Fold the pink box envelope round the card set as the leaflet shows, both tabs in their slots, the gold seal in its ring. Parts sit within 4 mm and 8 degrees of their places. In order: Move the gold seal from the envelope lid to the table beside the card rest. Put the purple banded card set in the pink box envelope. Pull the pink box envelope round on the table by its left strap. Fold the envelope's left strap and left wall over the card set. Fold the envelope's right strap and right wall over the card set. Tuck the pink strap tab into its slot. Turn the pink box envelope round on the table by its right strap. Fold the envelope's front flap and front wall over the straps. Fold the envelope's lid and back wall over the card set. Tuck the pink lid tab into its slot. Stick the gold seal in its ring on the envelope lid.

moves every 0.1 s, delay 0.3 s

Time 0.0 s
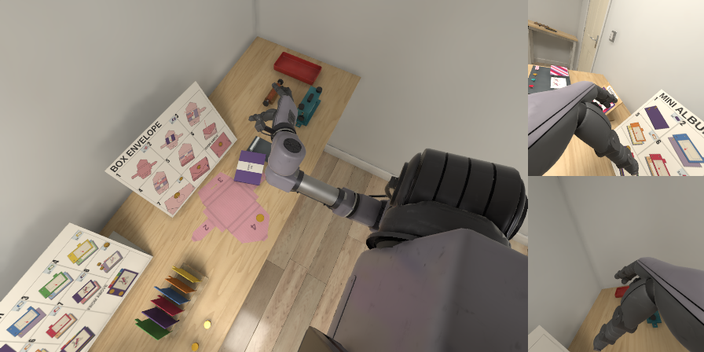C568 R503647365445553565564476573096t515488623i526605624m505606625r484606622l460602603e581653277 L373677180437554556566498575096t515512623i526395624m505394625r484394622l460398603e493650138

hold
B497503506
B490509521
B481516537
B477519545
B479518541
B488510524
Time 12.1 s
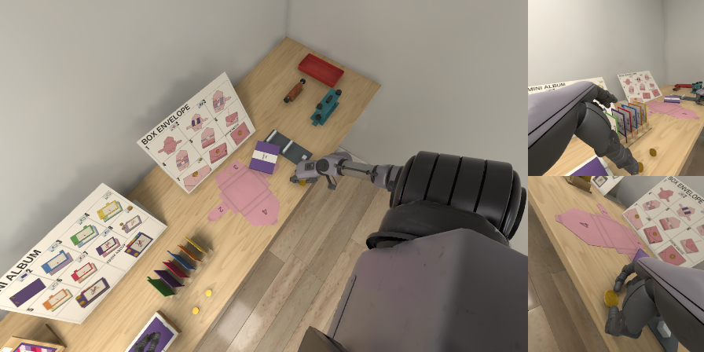C568 R539741341500600500401500513014t515525609i522565610m505545564r488542557l472539552e599633298 L435693197528572563549546426096t515512623i526395624m505394625r484394622l460398603e492630114

hold
Rt500501499i500498499
Rt500501500i500499500
Rt500499500i500501500
hold
Rt500498500i500502500
Rt500498500i500502500
Rt500493501i501505500m500500501
Rt500491501i501508500m500499505r500499504l500499503
Rt500492501m500500506r500498506l500498505
Rt500495499m500500506r500498506l500498505
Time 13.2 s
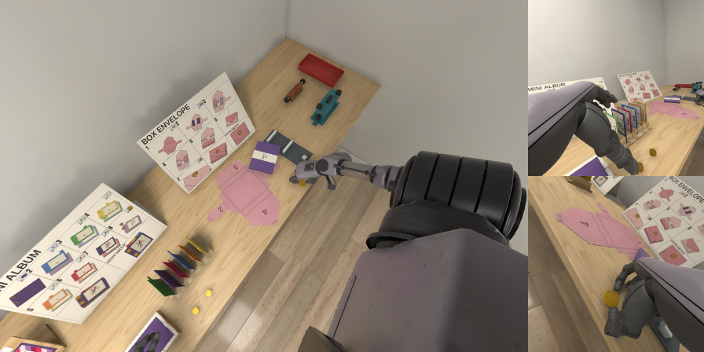C568 R539741341500600500401500513017t515523608i523566609m505545564r488542557l472539552e598633298 L435693197528572563549546426096t515512623i526395624m505394625r484394622l460398603e492630114

Rm500500505r500499504l500499504
Rr500500503l500500503
R499493500t500501500m500500502
R498480499500499501500t500502500i500499500m500500501
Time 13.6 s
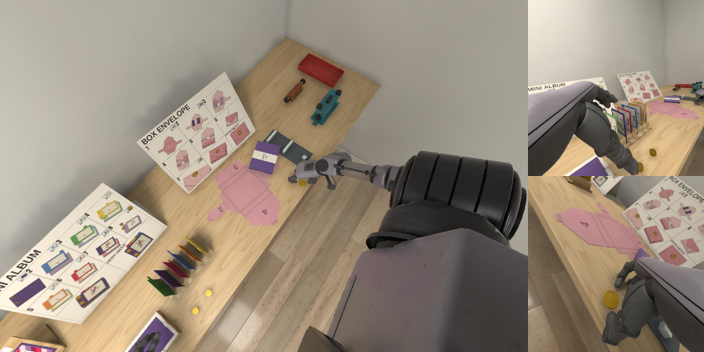C568 R539741341500600500401500513029t515515609i523574609m505544570r489540563l473538557e598633298 L435693197528572563549546426096t515512623i526395624m505394625r484394622l460398603e492630114

R495468497499498503500t501507499i500495499m500500499r500500499l500500499
R491461493497498505500t501510498i500491497m500500497r500500497l500500497
R487459491496497507500t500501500i500501500m500500501r500500501l500500501
R485458490496496507500i500505502l500500501
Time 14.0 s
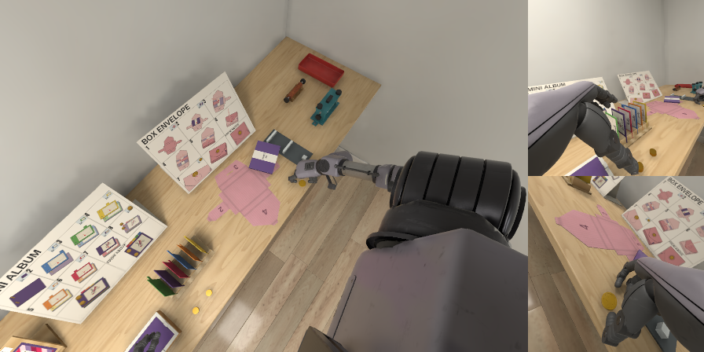C568 R539738341500600500401500513028t515515608i523574609m505544574r489540566l473538559e601631298 L435693197528572563549546426096t515512623i526395624m505394625r484394622l460398603e492630114

R485458490496496507500r500500502l500500502
R484457489495496508500
R486462490496496507500
R488469493497497506500
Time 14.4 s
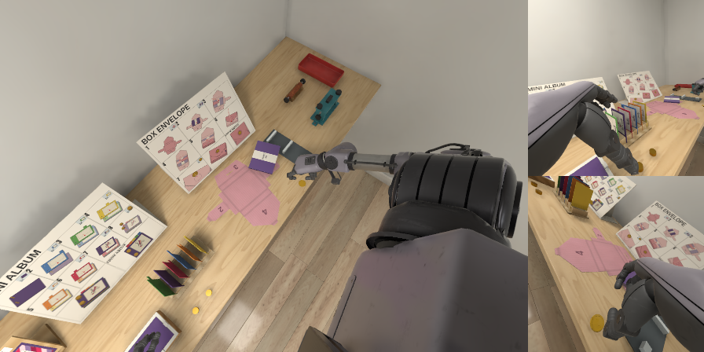C568 R534721337492600495401492509023t516520608i523572609m505544574r489540566l473537559e610620304 L435693197528572563549546426096t515512623i526395624m505394625r484394622l460398603e492630114

R492480494497498504500
hold
hold
hold
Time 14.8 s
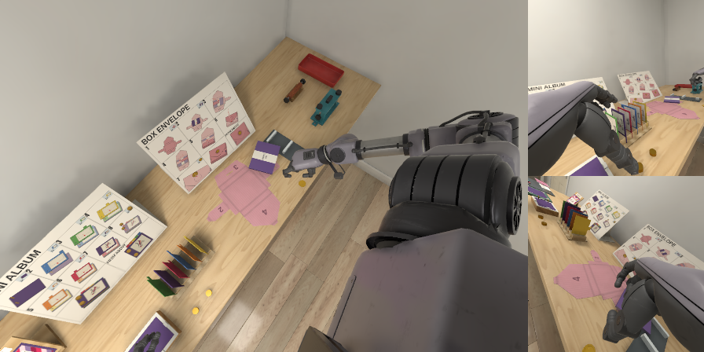C568 R528705333483598489402483504026t515518608i523574610m505544575r489540566l473538560e613605317 L435693197528572563549546426096t515512623i526395624m505394625r484394622l460398603e492630114

R500500500
hold
hold
Rt500499502i500503501
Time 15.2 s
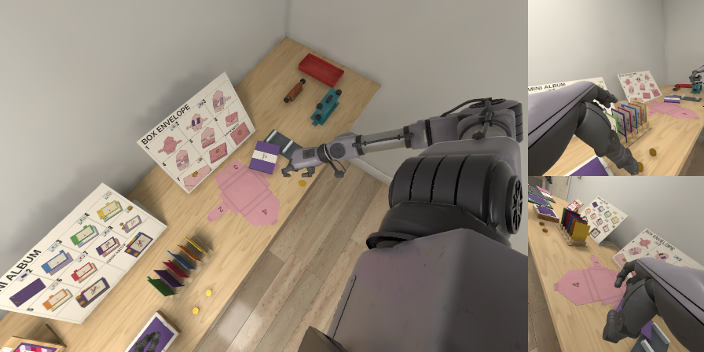C568 R527703332482597487402482504026t515518608i523574610m505544575r489540566l473538560e613602320 L435693197528572563549546426096t515512623i526395624m505394625r484394622l460398603e492630114

Rt499490509i501515504m500504512r500500506l500500501
Rt499474513i503533503m500528534r500509528l500499514
Rt499459506i504542499m500567536r497548546l496522541
Rt501456491i504539491m500582516r493585530l487565538
Rt501470486r493575509l482586505
Ri501513493m500528491r496542491l486565481
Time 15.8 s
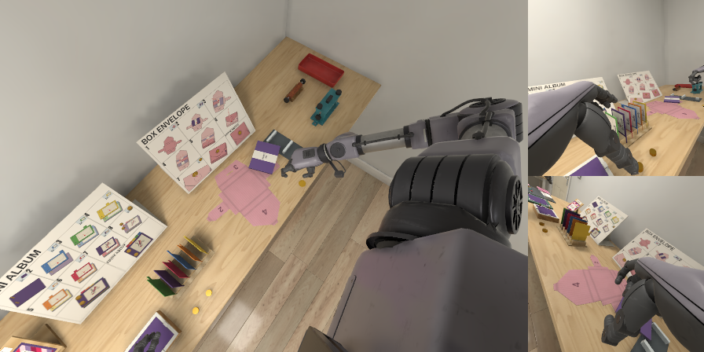C568 R527703332482597487402482504047t514508618i525591614m505549590r489540576l473537563e613602320 L435693197528572563549546426096t515512623i526395624m505394625r484394622l460398603e492630114

Rm500509495r498515492
Rt499487491r499510494
R498501503t499498499i500498502m500498502r500502501l501497504 L500500501501500501500
R491505512501502498500t500513508i499494505m500493506r501495506l502493508 L500502502503500503500
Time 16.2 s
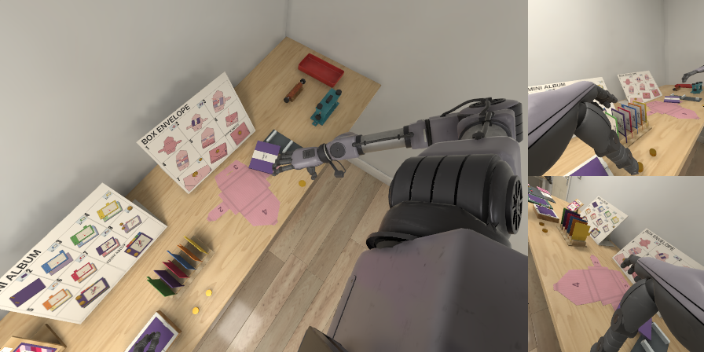C568 R527703332481597487402482504096t516476617i529630606m505630607r482623607l457618590e613602320 L435693197528572563549546426096t515512623i526395624m505394625r484394622l460398603e492630114

R482510522502505497500t500518510i499491508m500490509r501490509l502491510 L501504503505501506500
R476515530503507495500i499490509m500489509r501489509l502490509 L501505504507501508500
R472517536503507494500i499489509m500489509r501489508l502491508 L501506506509501510500
R470518538503507494500i499489508m500489508l501495504 L500507506509501511500
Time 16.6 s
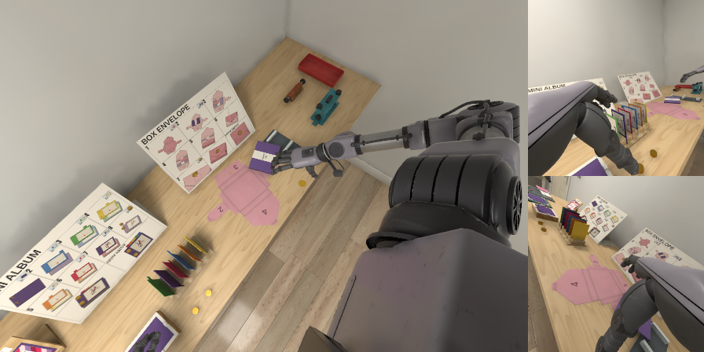C568 R525704334482598488402483504096t515468613i529630607m505630608r482629606l456620589e612605318 L435693198527571565548548427096t515512623i526395624m505394625r484394622l460398603e492630114

R471517537504507495500i499494504m500495503r501495503l501497502 L501506505508501510500
R471518537504507494500i499494503m500496502r500496502 L501505504507501508500
R472519537504507494500t499500500i500494503m500496501 L501504503505501506500
R472521536504507495500t500495497i500498501m500499501r500499501 L500502502503501503500
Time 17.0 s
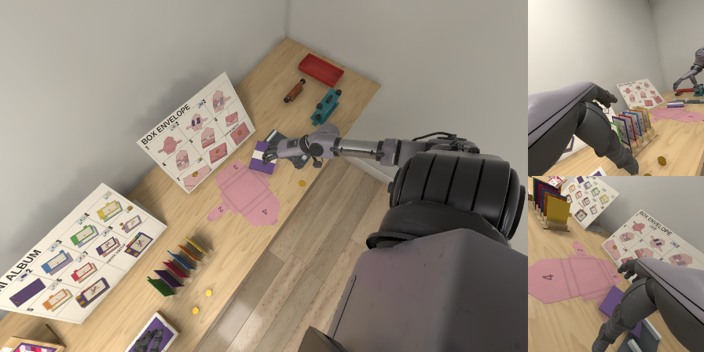C568 R514711348489599493401490513096t515482621i527617618m505616620r483616616l459609599e601624310 L435695200518567572539562432096t515512623i526395624m505394625r484394622l460398603e492634119

R476524530504506495500t500499499m500500501
R485527519502504497500i500501500
R495525507t500501501
R501515501t500501501
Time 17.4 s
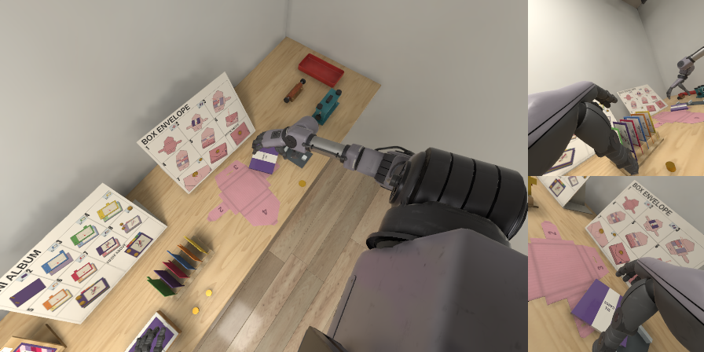C568 R503719364496600498403497523096t515482620i526610621m505612622r483612618l459607599e580638308 L435697201513563577532571437096t515512623i526395624m505394625r484394622l460398603e492637122

R501506500
hold
R501500500501500499500
hold
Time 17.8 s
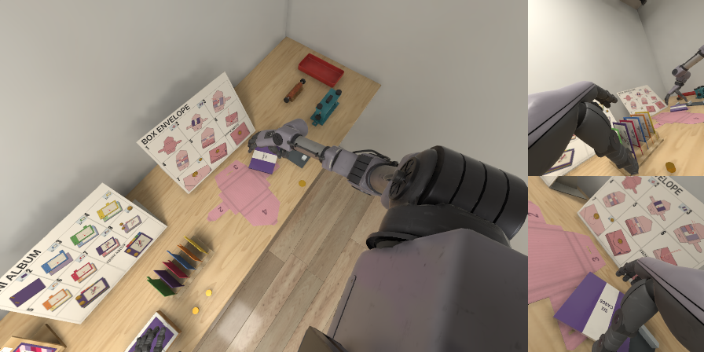C568 R499728368499600499404499526096t515482619i527611621m505613622r483612618l459607599e567641308 L435697201513562577532571437096t515512623i526395624m505394625r484394622l460398603e492637122

R500500500500500500500
hold
hold
R500511501
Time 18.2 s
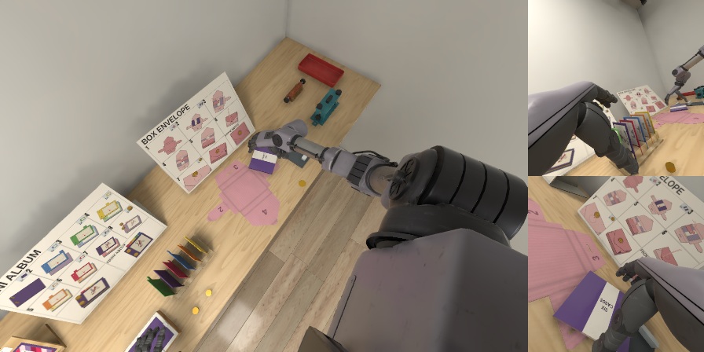C568 R499728368499600500404499526096t515482620i527611621m505613622r483612618l459607599e567641308 L435697201513562577532571437096t515512623i526395624m505394625r484394622l460398603e492637122

R500521501500500499500
R499521500
R499515500
R500509500
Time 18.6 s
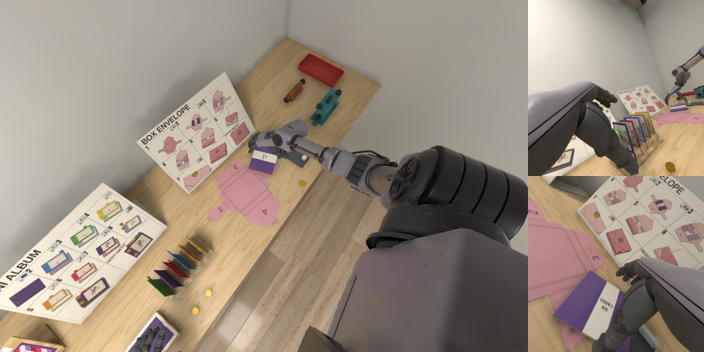C568 R499730369499600500404499526096t515482620i527611621m505613622r483612618l459607599e565641308 L435697201513562577532571437096t515512623i526395624m505394625r484394622l460398603e492637122

R500505500
hold
hold
hold
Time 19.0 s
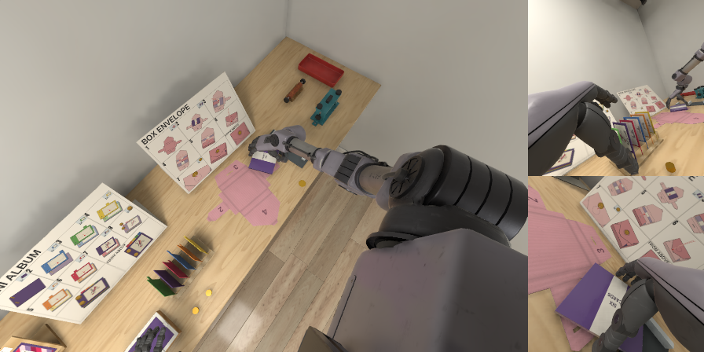C568 R498737369500600500404500526096t515482620i527611621m505613622r483612618l459607599e559642309 L435697201513562577532571437096t515512623i526395624m505394625r484394622l460398603e492637122

Rt500503502i500496502m500495502r500496502l501497502
Rt500507504i499492504m500492503r501493503l501494504
Rt500509504i499490504m500489503r501490503l502492505
Rt500508502i500496501m500489501r501489502l502492505
Rt500505502i500499501m500502500r500498501l501497502
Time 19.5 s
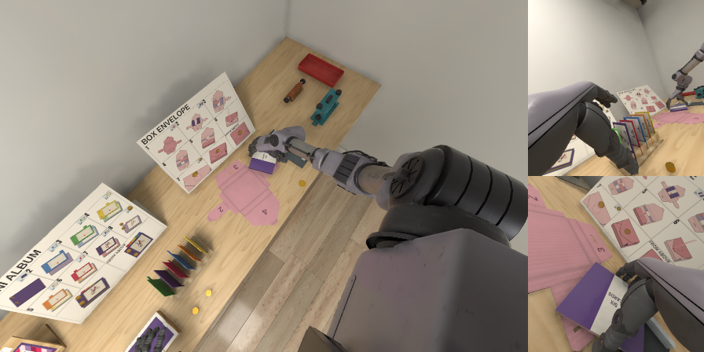C568 R499737369500600500404500526096t515482620i526611622m505611623r483612619l459607600e558642309 L435697201513562577532571437096t515512623i526395624m505394625r484394622l460398603e492637122

Rt500511504i500498501m500503500r500499500
Rt500516504i500496501m500501500
Ri500494502m500498500
Rr500497501
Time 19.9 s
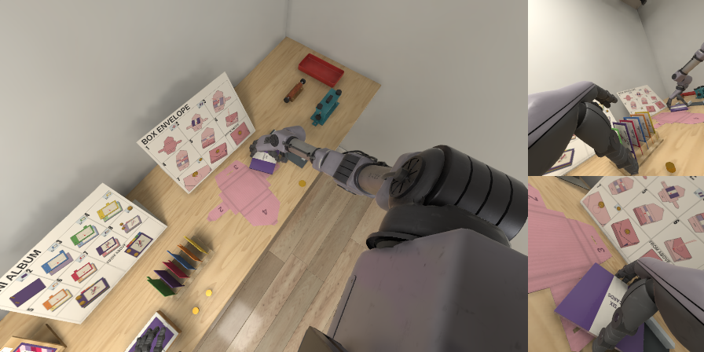C568 R499737369500600500404500526096t515484622i526605624m505604625r484604621l461598605e558642309 L435697201513562577532571437096t515512623i526395624m505394625r484394622l460398603e492637122

Rr500496501
hold
hold
R500497500
